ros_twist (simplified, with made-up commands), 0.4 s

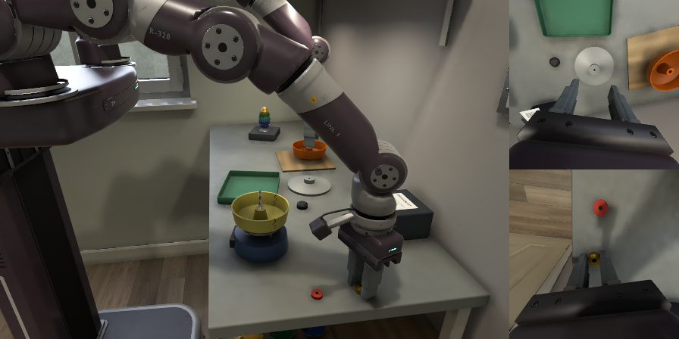R 576 -297 16, 0 0 -100, -33 94 0, 23. L 579 107 146, 0 0 -100, 40 92 0, 55. Base. Camera 363 -721 437, 7 91 -41, 100 -8 -2

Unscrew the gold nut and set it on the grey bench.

right_twist: {linear: {x: 0.001, y: 0.001, z: 0.002}, angular: {x: -0.01, y: 0.01, z: 0.00}}
right_gripper: {position: 0.043}
left_twist: {linear: {x: 0.001, y: 0.000, z: -0.001}, angular: {x: 0.00, y: 0.00, z: 0.00}}
left_gripper: {position: 0.055}
cmd_vel: {linear: {x: 0.000, y: 0.000}, angular: {z: 0.000}}
